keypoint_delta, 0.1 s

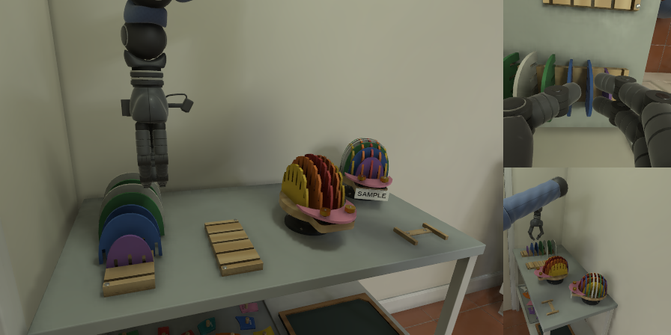R -191 225 592, 3 100 -6, 31 -6 -95, 14, tips 0 -19 176, 15 17 178, -15 18 178. Camera 1216, 2 32 95, 100 -5 0

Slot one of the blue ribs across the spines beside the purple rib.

R463522471494500507497501498t500500500i500500500m500500500
